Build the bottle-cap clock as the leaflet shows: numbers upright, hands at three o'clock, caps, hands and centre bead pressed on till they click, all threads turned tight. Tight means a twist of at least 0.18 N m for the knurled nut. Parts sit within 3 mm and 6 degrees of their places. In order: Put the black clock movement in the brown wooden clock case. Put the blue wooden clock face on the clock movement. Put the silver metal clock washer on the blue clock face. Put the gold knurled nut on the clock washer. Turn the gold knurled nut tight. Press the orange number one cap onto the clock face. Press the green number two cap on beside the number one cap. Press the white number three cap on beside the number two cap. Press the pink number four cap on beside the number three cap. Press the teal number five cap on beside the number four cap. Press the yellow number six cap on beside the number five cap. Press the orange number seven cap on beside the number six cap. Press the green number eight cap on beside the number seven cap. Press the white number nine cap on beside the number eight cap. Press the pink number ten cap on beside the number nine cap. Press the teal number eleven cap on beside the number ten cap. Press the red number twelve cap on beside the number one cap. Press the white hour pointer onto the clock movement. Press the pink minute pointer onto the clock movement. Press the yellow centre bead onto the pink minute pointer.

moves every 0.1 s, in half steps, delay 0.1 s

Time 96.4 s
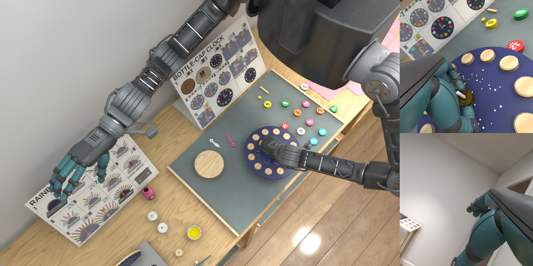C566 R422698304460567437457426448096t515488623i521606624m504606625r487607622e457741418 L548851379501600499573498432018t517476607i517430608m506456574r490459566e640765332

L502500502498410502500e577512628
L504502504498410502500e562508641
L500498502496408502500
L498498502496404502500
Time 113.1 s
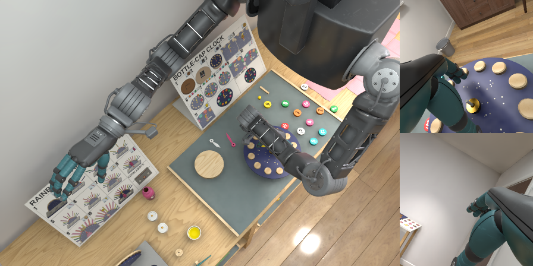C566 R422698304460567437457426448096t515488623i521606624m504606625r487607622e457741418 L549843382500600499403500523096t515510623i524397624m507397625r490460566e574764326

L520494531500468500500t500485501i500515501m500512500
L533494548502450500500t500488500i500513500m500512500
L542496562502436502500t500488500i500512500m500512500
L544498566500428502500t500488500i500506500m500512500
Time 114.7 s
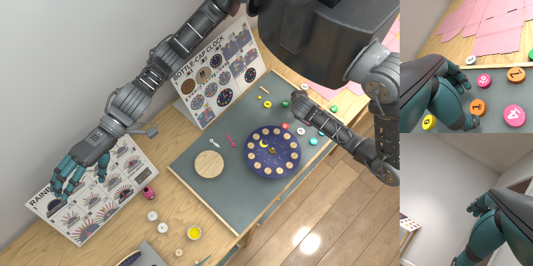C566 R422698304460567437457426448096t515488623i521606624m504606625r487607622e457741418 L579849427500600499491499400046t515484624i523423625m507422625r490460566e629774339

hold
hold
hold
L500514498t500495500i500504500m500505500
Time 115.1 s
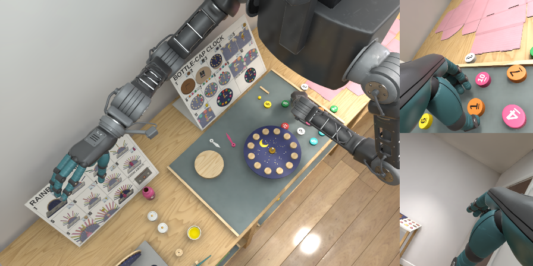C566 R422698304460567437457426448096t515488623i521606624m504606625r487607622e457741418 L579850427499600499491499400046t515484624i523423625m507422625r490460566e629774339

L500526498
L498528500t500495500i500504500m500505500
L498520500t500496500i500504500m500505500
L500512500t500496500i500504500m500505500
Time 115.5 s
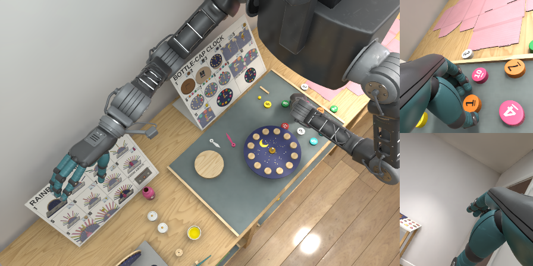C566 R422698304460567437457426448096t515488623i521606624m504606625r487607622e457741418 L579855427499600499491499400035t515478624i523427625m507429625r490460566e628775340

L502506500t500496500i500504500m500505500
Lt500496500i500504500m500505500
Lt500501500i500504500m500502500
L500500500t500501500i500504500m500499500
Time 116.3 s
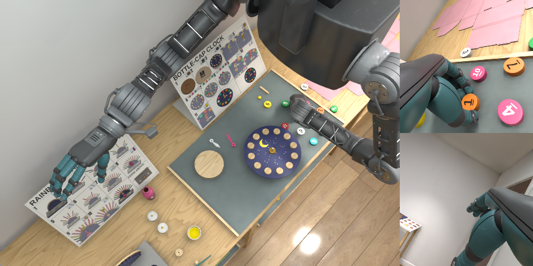C566 R422698304460567437457426448096t515488623i521606624m504606625r487607622e457741418 L579855427499600499491499400026t515474624i524433625m506434625r490460565e628775340

L500498500t502478493r500500497
L496484496i499511497m500511496r500500497
L485468489
L462460472500504500500r500500497
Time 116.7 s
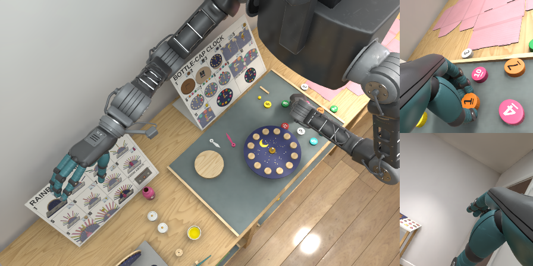C566 R422698304460567437457426448096t515488623i521606624m504606625r487607622e457741418 L578852426499600499491499400024t515473624i524434625m506434625r490460561e628774339

L439460457500508500500r500500497
L423466448500510500500t502478493i498512497m499512496
L421472444500512500500t502479494m500511496r500499498
L421478444500512498500m500511496r500499498
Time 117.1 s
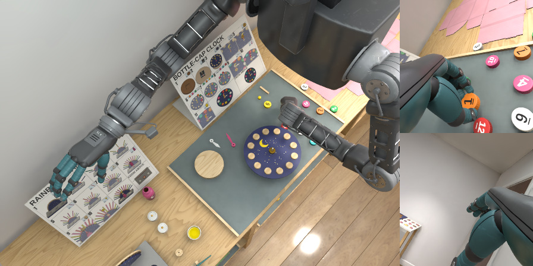C566 R422698304460567437457426448096t515488623i521606624m504606625r487607622e457741418 L564845416499600499484499401024t515473624i524434625m506435625r490459558e618774333

L419480445500510498500
L419484445500510500500
L425490446500510500500t502478493r500499499
L444502461500508500500
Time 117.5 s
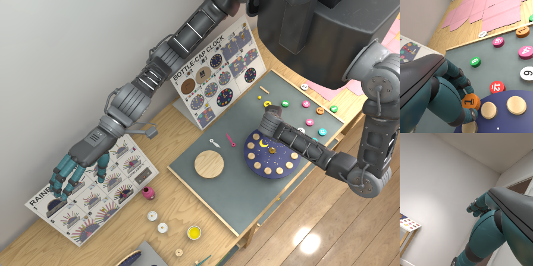C566 R422698304460567437457426448096t515488623i521606624m504606625r487607622e457741418 L547841405499600499477499403024t515474624i524434625m507435625r490458556e606773329

L467514478
L487514491
L498506496500500500500
hold
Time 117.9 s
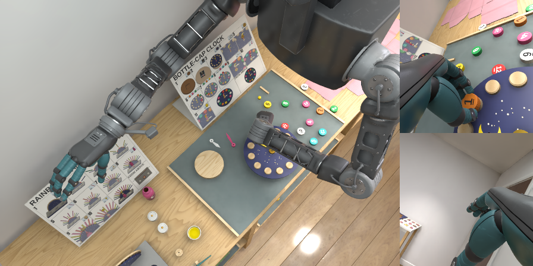C566 R422698304460567437457426448096t515488623i521606624m504606625r487607622e457741418 L543843401499600499475499403024t515474624i524434625m507435625r490458556e603773329

hold
hold
L502500504500498500500
L502502506500494500500
L502506504
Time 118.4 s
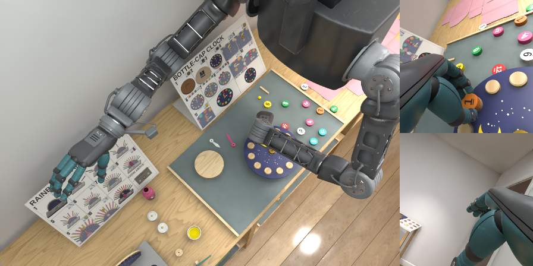C566 R422698304460567437457426448096t515488623i521606624m504606625r487607622e457741418 L543843402499600499477499403024t515474624i524434625m507435625r490458556e603773329

L500508502
L500510500
L500510500
L500510500
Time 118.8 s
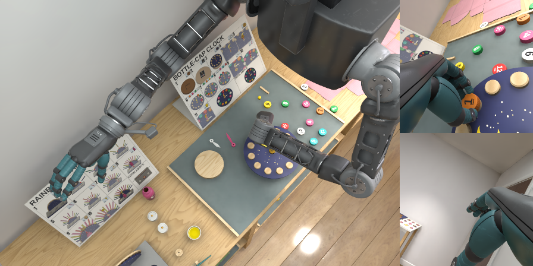C566 R422698304460567437457426448096t515488623i521606624m504606625r487607622e457741418 L543845402499600499478499403024t515474624i524434625m507435625r490458556e603773329

L500510500
L500512500
L500512500
L500512500t503475492i497513496m499512496r499499500
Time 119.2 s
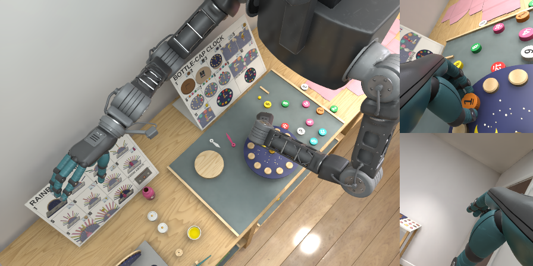C566 R422698304460567437457426448096t515488623i521606624m504606625r487607622e457741418 L543847402499600499478499403024t515474624i524434625m507435625r490458556e603773330

L500514500t503472490i497514495m499513495
Lt503469488i497516494m499514494
hold
L500506500
L500502500t503469489i498515495
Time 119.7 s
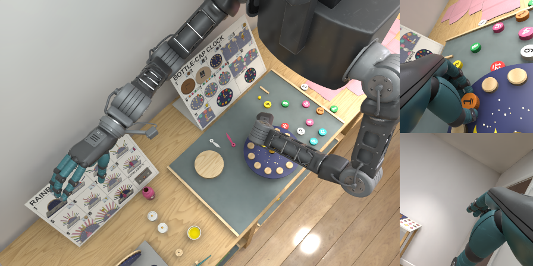C566 R422698304460567437457426448096t515488623i521606624m504606625r487607622e457741418 L543847402499600499478499403024t516474624i524435625m506435625r489457556e603774330

L498498500
L498496500
hold
Lt503472491i498514496m500512496
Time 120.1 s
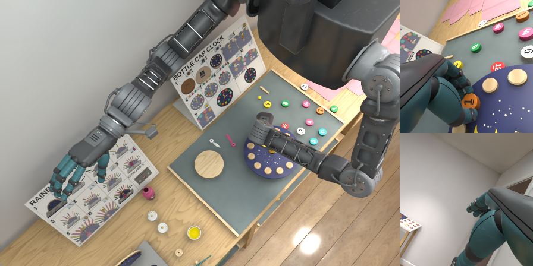C566 R422698304460567437457426448096t515488623i521606624m504606625r487607622e457741418 L543847402499600499478499403024t515474625i524434625m506435625r489457556e603773330

Lt502478494i498511497m500509497
hold
L500500500t501483495i498509497m500507497
L500498500t500494498i500503499m500503499
L500494500t500501500i500499500m500499500
L504480502500504500500t500503500i500497500m500497500
L514466505500510500500t500504500i500495500m500495500
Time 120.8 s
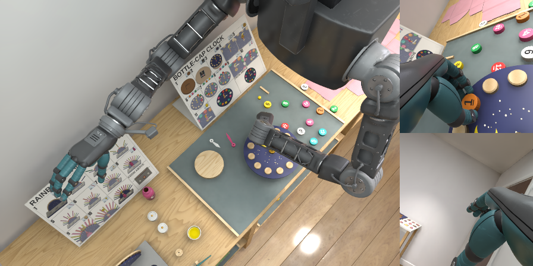C566 R422698304460567437457426448096t515488623i521606624m504606625r487607622e457741418 L543845402499600499477499403027t515476625i524433625m506433625r489457556e603773329

L545474517500530500500t500510500i500490500m500489500r500502504
L576490530500552500500t500508500r501503506
L592504539500564498500t500504500r501503507
L594512539500566498500r500501506
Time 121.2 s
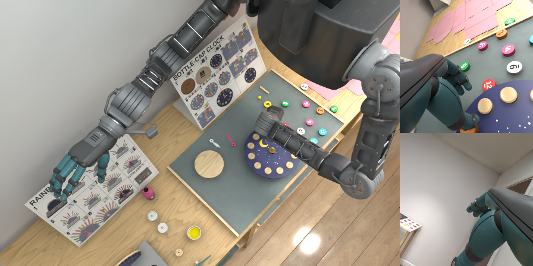C566 R422698304460567437457426448096t515488623i521606624m504606625r487607622e457741418 L557842408499600500447499415046t515484624i524423625m506423625r490460562e602773329

L596516539500566500500r500500504
L596516537500566500500
L596514539500566498500r500500501
L594514539500566498500
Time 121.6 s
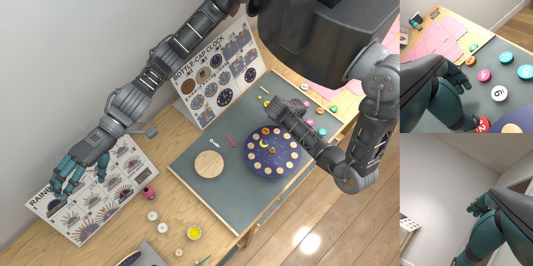C566 R422698304460567437457426448096t515488623i521606624m504606625r487607622e457741418 L577845416499600500414499449046t515484624i524423625m506423625r490460565e599775333

L596514539500568500500
L596516537498566500500
L594516539498566500500e498524564
L592516539500566500500e530528576
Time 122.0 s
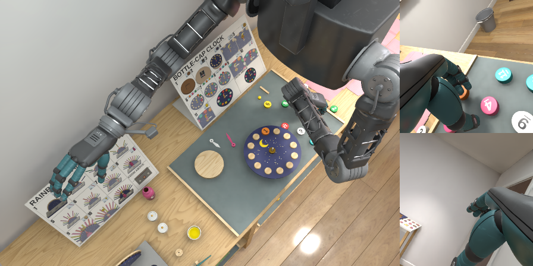C566 R422698304460567437457426448096t515488623i521606624m504606625r487607622e457741418 L594848422498600500401498489046t515484624i524423625m506423625r490460566e595778340

L594514539500564498500e555526581
L590512537498560500500e561520579
L570508530498548500500e552512563
L549506521500534500500e539506544
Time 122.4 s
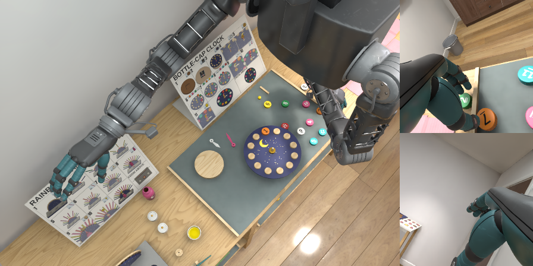C566 R422698304460567437457426448096t515488623i521606624m504606625r487607622e457741418 L614851430499600500406499534046t515484624i524423625m506423625r490460566e604783356

L525504509500518500500e521502523
hold
hold
hold
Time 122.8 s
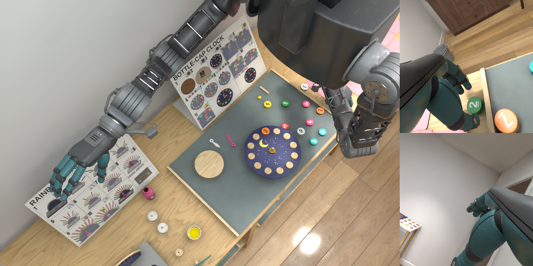C566 R422698304460567437457426448096t515488623i521606624m504606625r487607622e457741418 L618852432499600500411499545046t515484624i524423625m506423625r490460566e609784362

L500514502t500495500i500505500m500505500e512500507
L502526502e523500513
L504526502500500498500t500495500i500505500m500505500e519500511
L502520500t500495500i500505500m500505500
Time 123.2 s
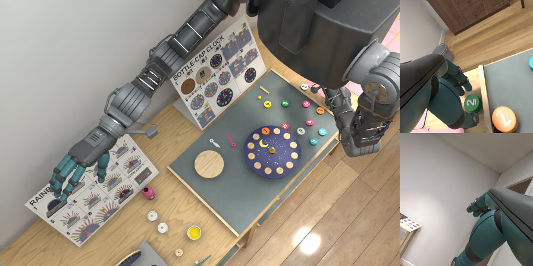C566 R422698304460567437457426448096t515488623i521606624m504606625r487607622e457741418 L619855432499600500411500545038t515480625i524427625m506427625r490460566e612784363

L498514498t500496500i500505500m500505500
Lt500495500i500505500m500505500e488500499
Lt500495500i500505500m500505500
Lt500500499i499500500m500505500
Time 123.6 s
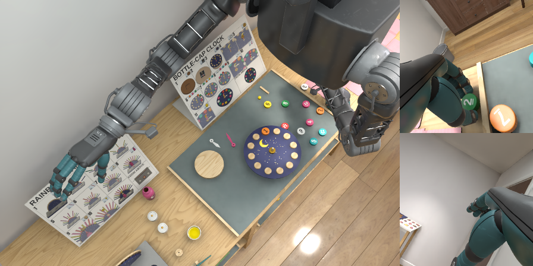C566 R422698304460567437457426448096t515488623i521606624m504606625r487607622e457741418 L619857432500600500411500545028t515476625i524433626m506433626r490460566e611784364

Lt501493498i499503499m500503499
Lt502480495i499508498m500507497r500499498
Lt503471491i499513496m500511495r500500497
Lt502474491r500500497
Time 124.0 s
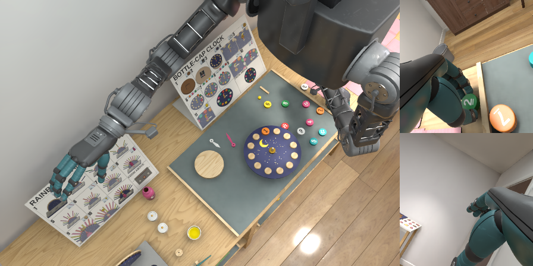C566 R422698304460567437457426448096t515488623i521606624m504606625r487607622e457741418 L619857432500600500411500545024t515473624i524434625m506434625r490459564e611784364

Lt502472490i498515495m500514494r500500497
L500498500r500500497
L500480500t503472490i497515495
L492460496500494500500t504471489r500499497
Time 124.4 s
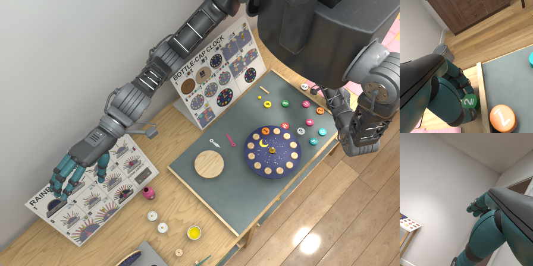C566 R422698304460567437457426448096t515488623i521606624m504606625r487607622e457741418 L619856432500600500411500545023t514473624i524434625m506434625r490460560e611784364

L463456482500472500500i497515495m499515494
L430464464500446500500t504470489i498516495r500499497
L407474453500430500500
L401480452500426500500
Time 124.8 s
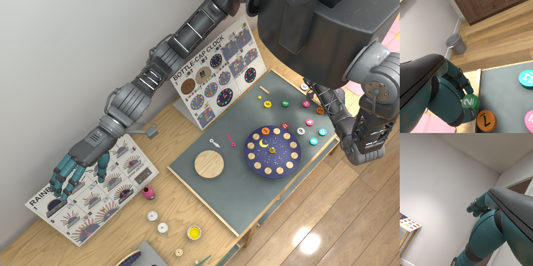C566 R422698304460567437457426448096t515488623i521606624m504606625r487607622e457741418 L606848426500600500401500513023t515473624i524435625m506434625r490458557e613782353

L401484454500426500500r500499499
L401484454500426500500
L401484454500424500500
L401484452500424502500
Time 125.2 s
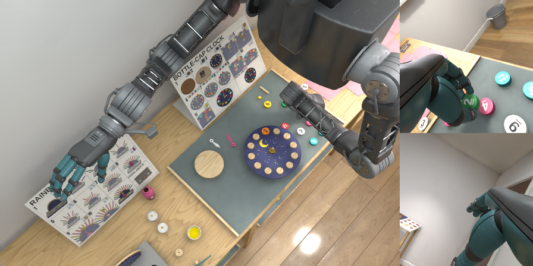C566 R422698304460567437457426448096t515488623i521606624m504606625r487607622e457741418 L588845417500600500406500466023t515473624i525435625m506434625r490457556e616780346

L401484452500426502500
L401482454500426502500
L401484454500426500500
L407488457500430500500
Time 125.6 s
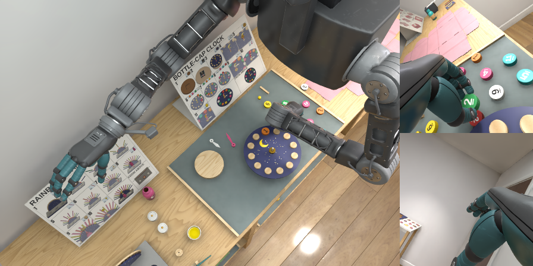C566 R422698304460567437457426448096t515488623i521606624m504606625r487607622e457741418 L564840406500600500443500418023t514473624i525435625m506434625r490457556e619777340

L436506468500450500500e508502506
L467522484500474502500
L488522495500490502500t505470489
hold
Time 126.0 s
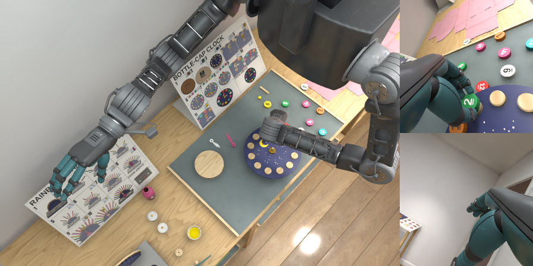C566 R422698304460567437457426448096t515488623i521606624m504606625r487607622e457741418 L555843402500600500465500406023t515473624i525435625m506434625r490457556e620777341

L500502500
hold
hold
hold
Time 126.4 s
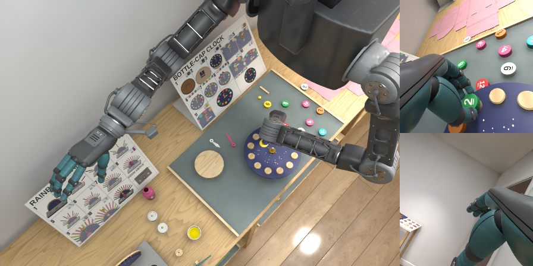C566 R422698304460567437457426448096t515488623i521606624m504606625r487607622e457741418 L555843402499600500465500406023t516473624i525434625m506435625r490457556e620777341

L500500502498496498500
L498502504496488494500
L498502504496486494500
L500504502496490498500
L500508500
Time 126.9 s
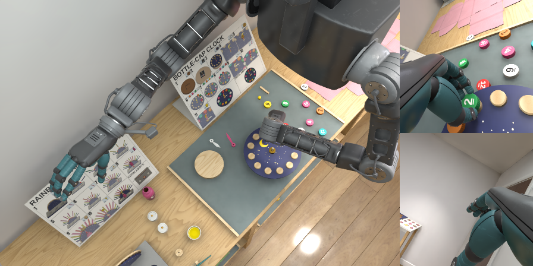C566 R422698304460567437457426448096t515488623i521606624m504606625r487607622e457741418 L555844402502600497472498404023t516473624i525434625m506435625r490457556e621778343

L500510500500500500500
L498512500
L500512500
L500512500
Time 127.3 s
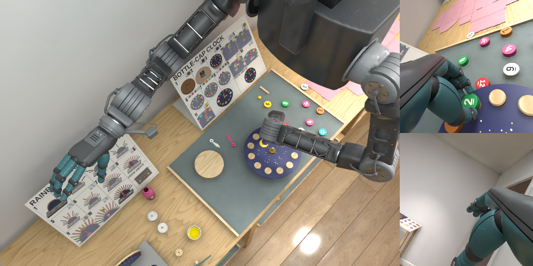C566 R422698304460567437457426448096t515488623i521606624m504606625r487607622e457741418 L554846402502600497472498404023t516473624i525434625m506435625r490457556e620778343

L500510500
L500512500
L500516500
hold
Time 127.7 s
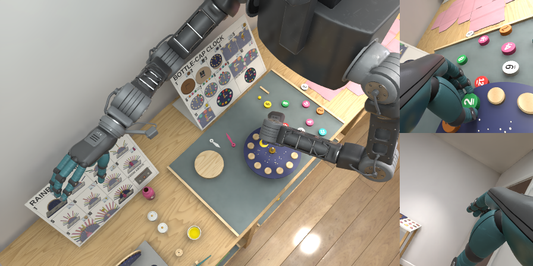C566 R422698304460567437457426448096t515488623i521606624m504606625r487607622e457741418 L554847402502600497472498404023t516473624i525435625m506435625r490457556e620778343

L502514500
L502510500
L502506500
L502502500
L502500500
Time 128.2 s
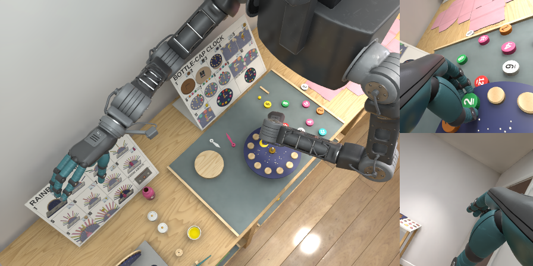C566 R422698304460567437457426448096t515488623i521606624m504606625r487607622e457742418 L554847402502600497472498404023t516473624i525435625m506435625r490457556e620778343

L502500500
hold
L500500500
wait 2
Lt501484495i498507498m500507497
L502496502t500501500i500501500m500501500
L502480504500498500500t500502500i500498500m500498500
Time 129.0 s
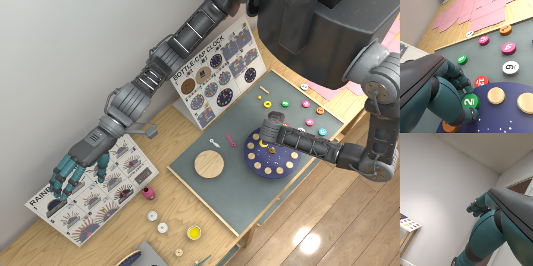C566 R422698304460567437457426448096t515488623i521606624m504606625r487607622e457741418 L554847402502600497472498404023t516473624i524434625m506435625r490457556e620778343

L507466514500492500500t500503500i500496500m500496500
L524474541500476502500t500509500i500489500m500489500r500501502
L544492568500462502500m500490500r500501505
L557506583502454500500r500502506
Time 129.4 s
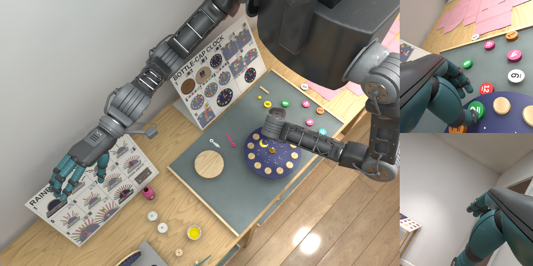C566 R421698304460567437457426448096t515488623i521606624m504606625r487607622e457741418 L558842408502600497484498401038t515480625i524427625m506427625r490458557e628777346

L555514585502450502500t500502500i499498500r500502506e584482559
L553516585500450502500r500501505
L555516587500450502500
L555518587500450502500
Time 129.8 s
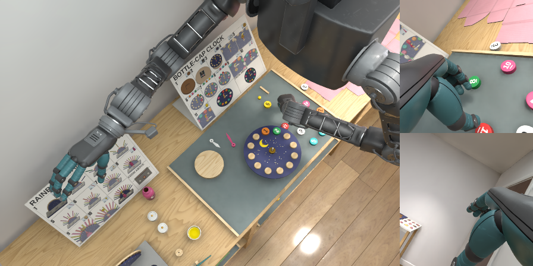C566 R422698304460567437457426448096t515488623i521606624m504606625r487607622e457741418 L568844423502600498515498401046t515484625i524423625m506423625r490460564e641774355

L553518587500450502500r500500501
L553518587500450504500
L551518585498450504500e566438612
L553518583498452502500e557426627
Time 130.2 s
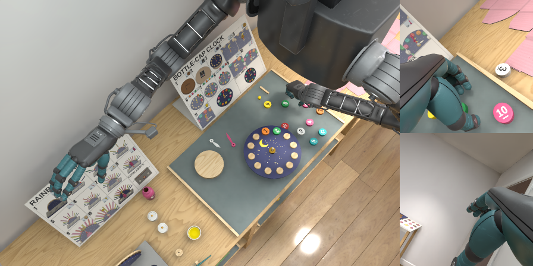C566 R422698304460567437457426448096t515488623i521606624m504606625r487607622e457741418 L581849443501600499553499415046t515484625i523423625m506423625r490460566e659763377

L549516581500454502500
L540514564498464502500
L529510544498474502500
L515506521
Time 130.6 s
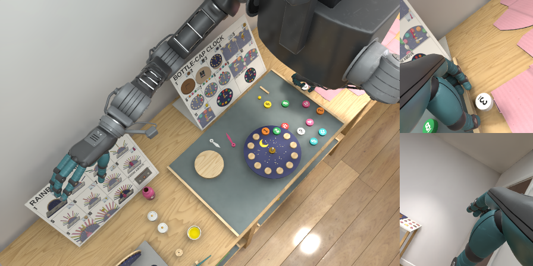C566 R422698304460567437457426448096t515488623i521606624m504606625r487607622e457741418 L590852457501600499574499432046t515484625i523423625m506423625r490460566e665751396

L504502506500496500500
hold
hold
L500514498t500495500i500505500m501505500
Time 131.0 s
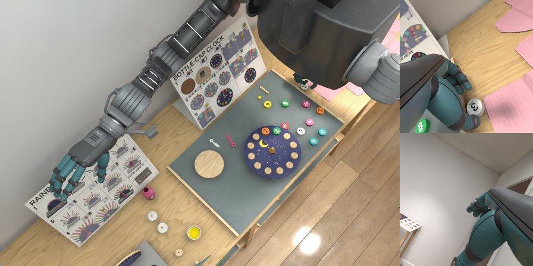C566 R422698304460567437457426448096t515488623i521606624m504606625r487607622e457741418 L592852460500600499578499437046t515484625i523423625m506423625r490460566e665747403

L500526496
L500528496t500495500i500505500
L500522500t500495500i500505500m500505500
L500514500t499496500i500505500
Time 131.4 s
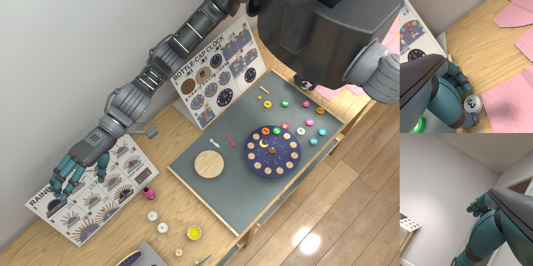C566 R422698304460567437457426448096t515488623i521606624m504606625r487607622e457741418 L592856459500600499578499437037t516480625i523428625m507428625r490460566e664749402

Lt499496500i500505500m500505500
Lt500495500i500505500m500505500
Lt500499500i501500500m500505500
Lt501494498i500502499m500502499
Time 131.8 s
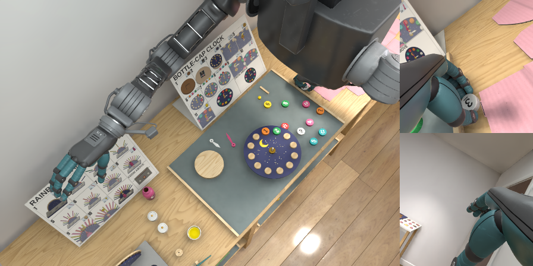C566 R422698304460567437457426448096t515488623i521606624m504606625r487607622e457741418 L592858459500600499578499437028t515476625i524433626m507433625r490460566e663750402

Lt502481495i499508498m499506497r500499498
Lt503471490i498513496m499511495r500500497
Lt502473491i498513496m499512495r500500497
Li498514496m500513495r500500497
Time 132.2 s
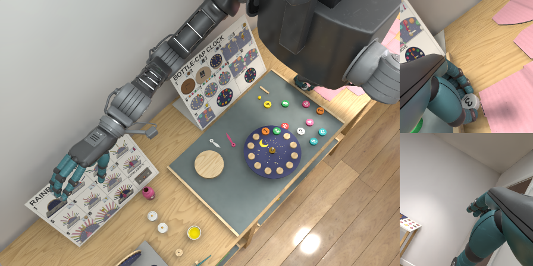C566 R422698304460567437457426448096t515488623i521606624m504606625r487607622e457741418 L592858459500600499578499437024t516473624i524434625m506434625r490460564e663750402

L500498500t502474491i498515496r500500497
L500478500500498500500m500514495r500500497
L498460498500496500500t502472490i497515495r500499497
L495464488500486500500m499514494r500499497
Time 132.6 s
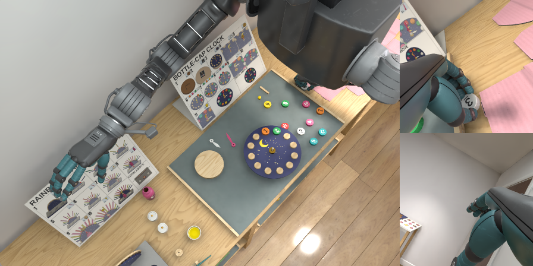C566 R422698304460567437457426448096t515488623i521606624m504606625r487607622e457741418 L592855459500600499578500438023t515473624i525435625m506434625r490460560e665747403

L491480478498474500500t502471489r500499497
L491488474498468500500t503470489i498515495e502458542
L491490474500466500500e505476518
L488490471500466500500r500499499e506492498
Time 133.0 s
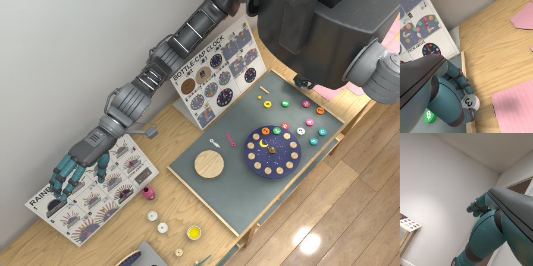C566 R422698304460567437457426448096t515488623i521606624m504606625r487607622e457741418 L590851455500600499588499453023t515473624i524435625m506434625r490458557e667740409

L488492471500464500500e506496494
L486492471500462500500e504498496
L486494469500460500500e502498500
L486492465500456500500e502502496
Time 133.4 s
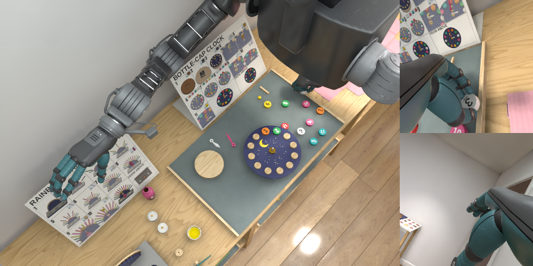C566 R422698304460567437457426448096t515488623i521606624m504606625r487607622e457741418 L588849449501600499597499477023t515473624i524435625m506434625r490457556e668740407

L481492453500442500500e503520476
L477490441500426500500e498538460
L472488435500418502500e492546458
L474488435500418500500e482548467
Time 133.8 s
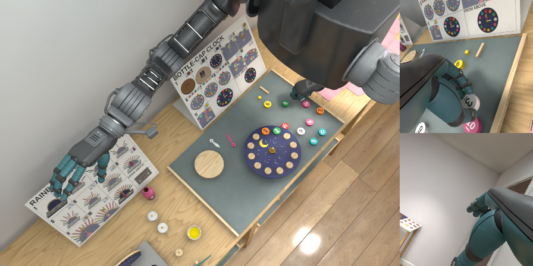C566 R422698304460567437457426448096t515488623i521606624m504606625r487607622e457741418 L583847438501600500598499522023t515473624i524435625m506434625r490457556e667746401

L474490435500420500500e474550473
L474490435500420500500e469550482
L474490435498418498500e466536506
L474488437500418498500e464516538
